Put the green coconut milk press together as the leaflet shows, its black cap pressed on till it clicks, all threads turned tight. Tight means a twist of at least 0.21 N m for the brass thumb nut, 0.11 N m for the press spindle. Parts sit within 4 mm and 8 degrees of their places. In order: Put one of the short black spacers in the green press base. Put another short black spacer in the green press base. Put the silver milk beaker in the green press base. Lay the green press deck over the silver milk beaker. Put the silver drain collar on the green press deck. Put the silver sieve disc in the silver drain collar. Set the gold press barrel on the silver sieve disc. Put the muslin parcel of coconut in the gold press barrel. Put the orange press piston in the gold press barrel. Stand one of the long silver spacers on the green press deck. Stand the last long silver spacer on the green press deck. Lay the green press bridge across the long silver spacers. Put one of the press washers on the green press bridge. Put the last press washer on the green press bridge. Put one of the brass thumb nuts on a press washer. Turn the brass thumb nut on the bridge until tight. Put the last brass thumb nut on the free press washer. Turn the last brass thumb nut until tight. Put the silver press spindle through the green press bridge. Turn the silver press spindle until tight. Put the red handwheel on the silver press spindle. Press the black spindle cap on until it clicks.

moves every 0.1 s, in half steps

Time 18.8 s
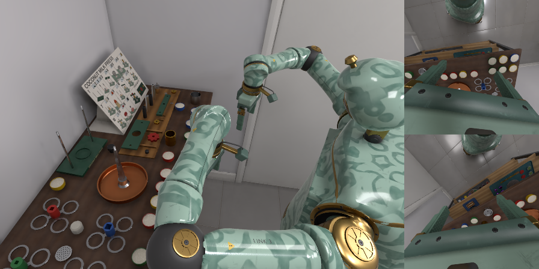C542 R547656441500600500449500414110e607609481 L507649361501600499450500414110e493599290

hold
B501500499
B502500497
R500500500 L500500500 B505500493
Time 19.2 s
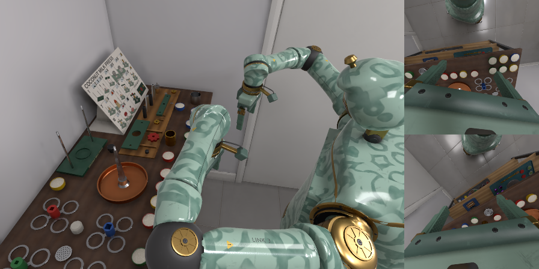C542 R547656442500600500449500414110e607609481 L507649361500600499449500414110e493599291

B507500489
B510500486
B512500483
B514499479
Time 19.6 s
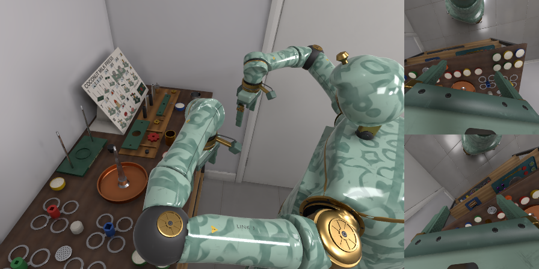C542 R547656447500600500445500417110e609609483 L504649369501600499445500416110e487599298

B516499476
B518499473
B520499470
B522499468
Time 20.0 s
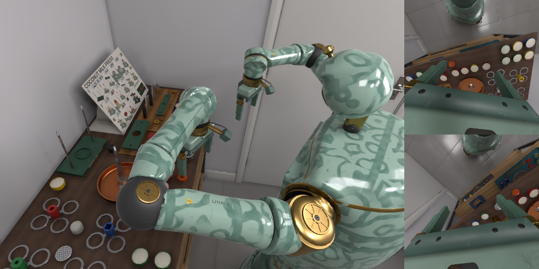C542 R549656456500600500438500422110e614609487 L499649382500600499439500421110e478599312

B523499466
B524499463
B526499461
B527499460
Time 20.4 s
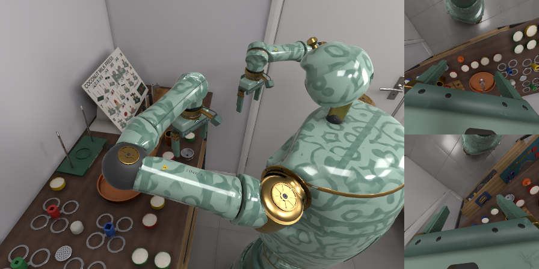C542 R553656468500600500430500429110e620609491 L495649400500600499430500428110e466599332

B528499459
B528499458
B529498458
B529498457
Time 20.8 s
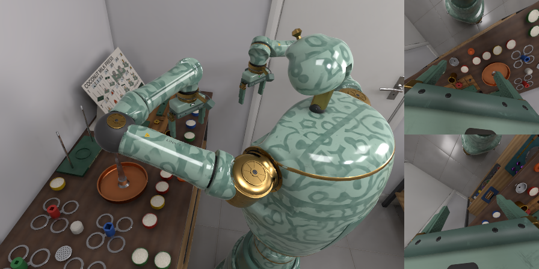C542 R558656481500600500421500438110e628609495 L492649420500600499422500438110e455599357

B529498457
B529499457
B529499458
B528499458
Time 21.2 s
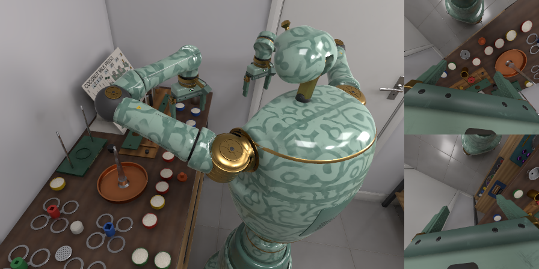C542 R565656494500600500414500449110e636609499 L492649442500600499415500448110e447599383

B527498459
B526498461
B525499463
B524499465
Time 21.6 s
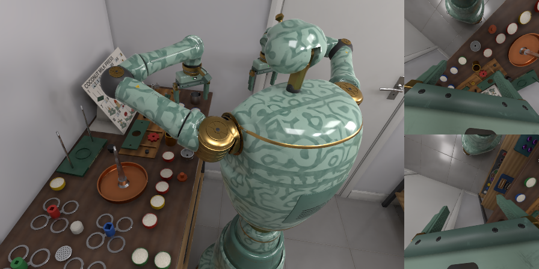C542 R574656504500600499409500459110e645609501 L495649461500600499409500458110e443599408

B522499467
B520499469
B519500472
B517500475
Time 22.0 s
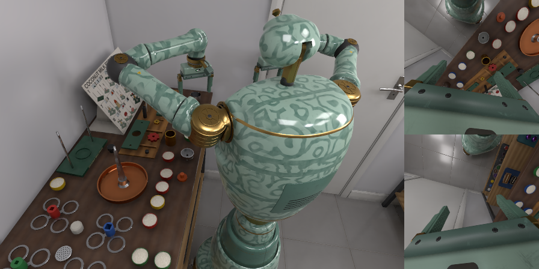C542 R581656512500600499406500467110e651609502 L498649475500600499406500467110e442599428

B515499478
B513499481
B510500485
B508500488
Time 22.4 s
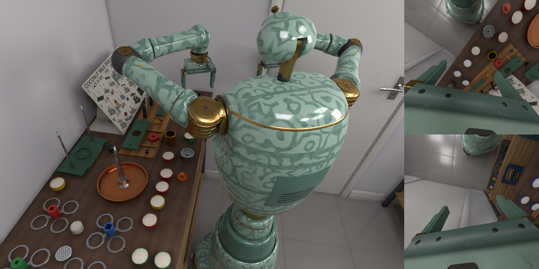C542 R585656516500600499404500472110e655609502 L501649483500600499404500471110e442599441

B506500492
B503500495
hold
hold
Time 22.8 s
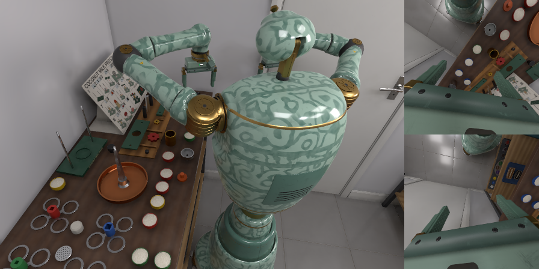C542 R586656516500600499404500473110e657609502 L502649486500600499404500473110e443599445

hold
hold
hold
hold
hold
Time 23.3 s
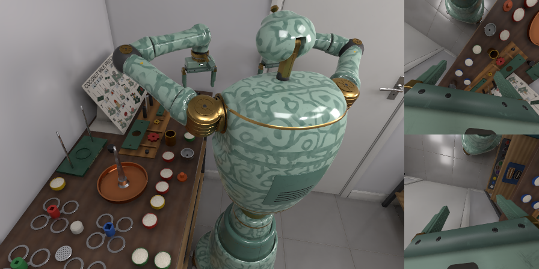C542 R586656516500600499404500473110e657609502 L502649486500600499404500473110e443599445

L494504501498504499500
L488508506496510499494
L476516512491518498500
L468522516488526499494
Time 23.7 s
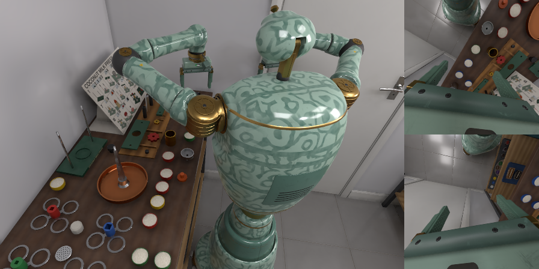C542 R586656516500600499404500473110e657609502 L498652487501600494402500482099e442601445

L463528519486532499500
L459530521486534499494
L456532521484534501500
L454532520484534501495
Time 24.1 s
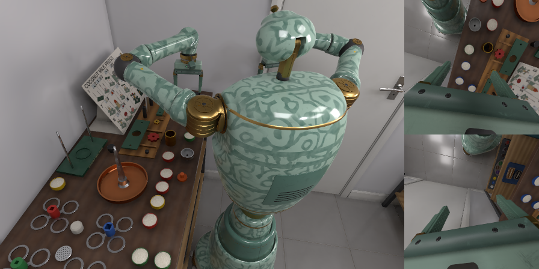C542 R586656516500600500404500473110e657609502 L489658492499598483400500507088e442607447

L454530520485536503500
L454530523485536503495
L454530523485534506500
L453532522485534506494
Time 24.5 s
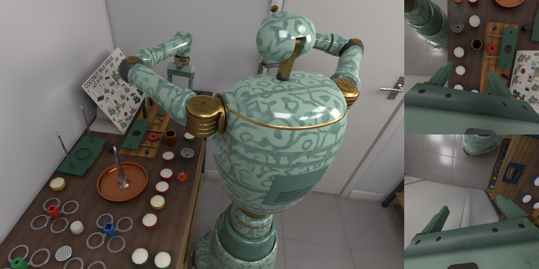C542 R586656516500600500404500473110e657609502 L479665497491596472406501533077e444612451

L453530522487536507500
L452530523487536507495
L453530525487536510500e520510523
L450530525487534510495e520504520
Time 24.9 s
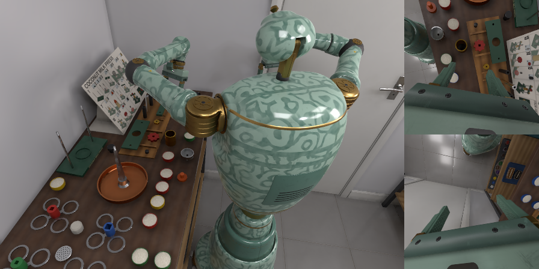C542 R586656516500600500404500473110e657609502 L469672502478592466418501557067e448616455

L450528525489534511500e520510520
L452528526489536511494e518514516
L452530526490536513500e518522519
L451530528492536514495
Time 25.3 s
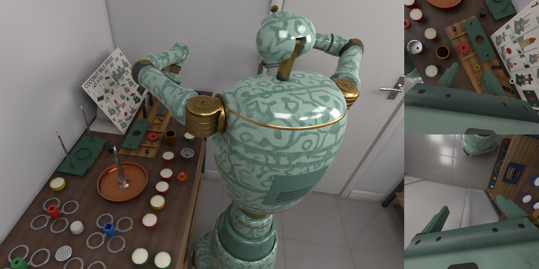C542 R586656516500600499404500473110e657609502 L460677507464587465432501574061e452619460

L451530528492536514500
L451530528493536515495
L451528531493536515500
L451528531495536516494
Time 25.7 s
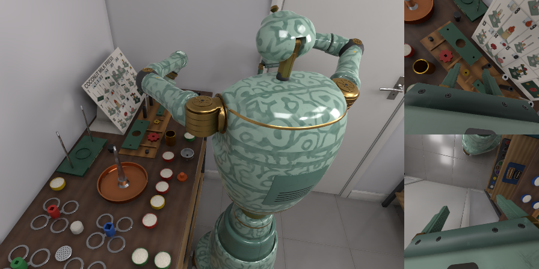C542 R586656516500600500404500473110e657609502 L447685514446579472457502590045e454628461

L451528531495536516500
L453528532498536516495
L452528533499536517500
L452528533499536517496
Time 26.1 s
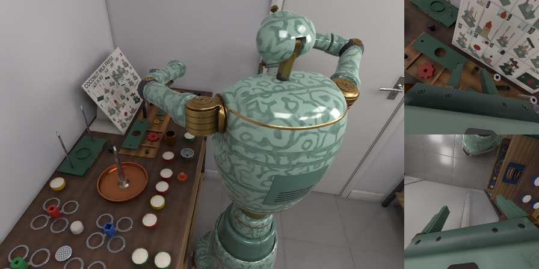C542 R586656516500600499404500473110e657609502 L437691520432572486481501598036e455637460

L456526531501534516500
L464522528502532514500
L473516522503524510500
L483510515502516507500
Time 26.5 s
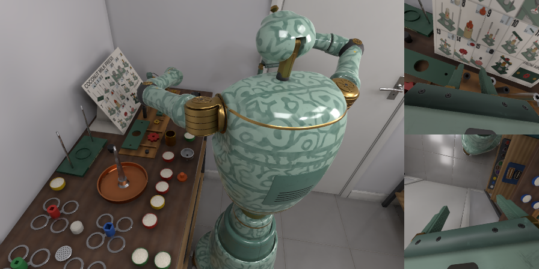C542 R586656516500600499404500473110e657609502 L430696525425566498499501600036e454640458

L491504508
L499500502502502501497
L500498500502500501497
hold
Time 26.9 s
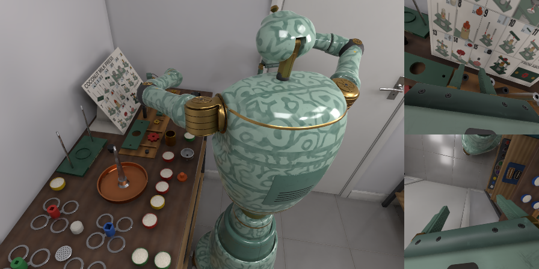C542 R586656516500600499404500473110e657609502 L429696526423564501502501600033e454641458

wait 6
L500498497
hold
hold
hold
L504504495501500498500
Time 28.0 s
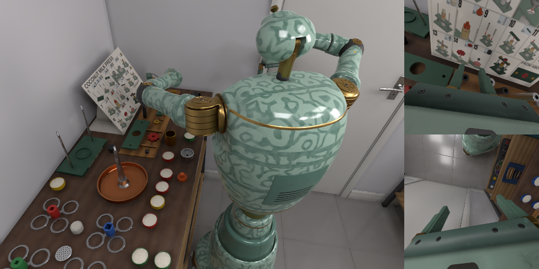C542 R586656516500600499404500473110e657609502 L429696526423564501502500600033e454641458

L507510490501502498500
L508522486501502498500
L509534485
L509544489
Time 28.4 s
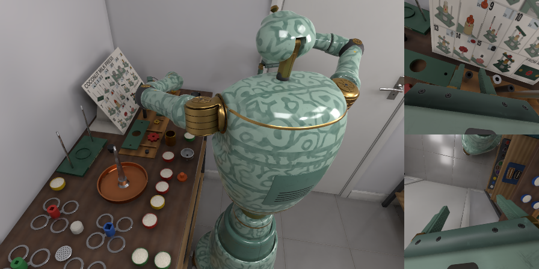C542 R586656516500600499404500473110e657609502 L431701523424565503503500600033e453643456

L504548495
L501542498
L501534498
L501520498
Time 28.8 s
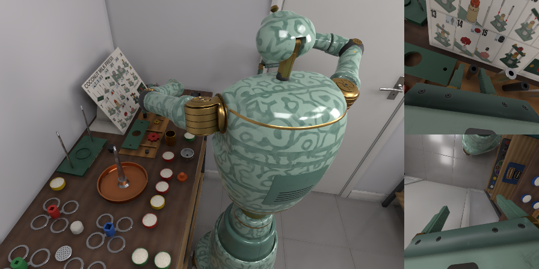C542 R586656516500600499404500473110e657609502 L431710523424565502503500600033e456647457

L501510498
L500502500
hold
hold
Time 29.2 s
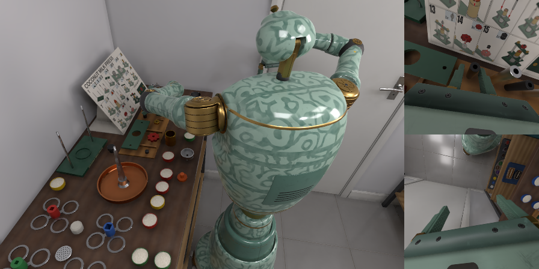C542 R586656516500600499404500473110e657609502 L431711523424565503503500600033e456648457

L500498500501500498467
hold
hold
hold
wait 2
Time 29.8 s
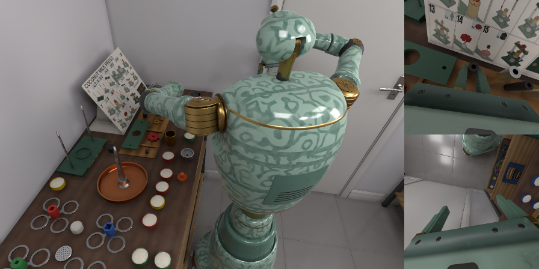C542 R586656516500600499404500473110e657609502 L431711523425566503503499600019e456648457

L501484498
L500464497
L498438493
L494420488
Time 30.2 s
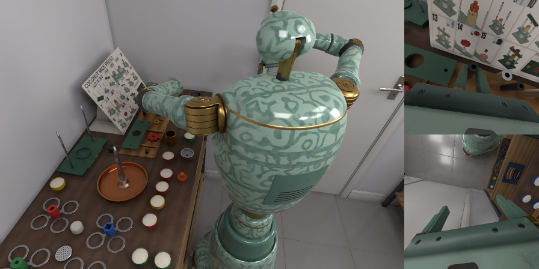C542 R586656516500600499404500473110e657609502 L431704523425566503503499600019e453645455

L484414475499496502500
L471418460499494502500e454456465
L456430439500492500500
L444442422500490500500
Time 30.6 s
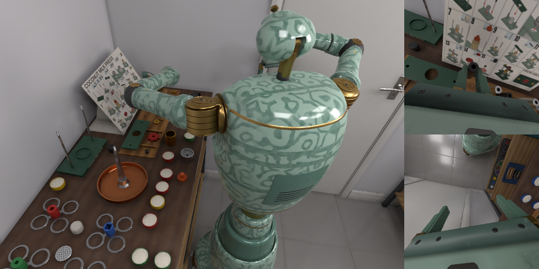C542 R586656516500600499404500473110e657609502 L427689517424565502501499600019e443636448

L439452412500488500500
L437458411500488500500
L437460411497488500500
L437460411497488500500
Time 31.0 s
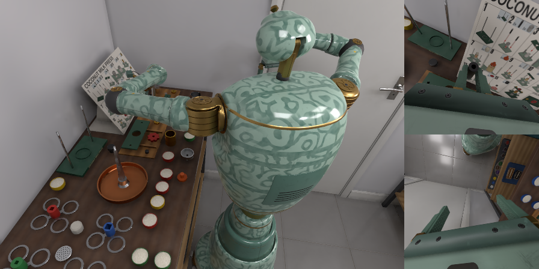C542 R586656516500600499404500473110e657609502 L413678497425566495493499600019e432631431

L436460410500488500500
L436460410500488500500
L437460411500488500500
L437460411500488500500
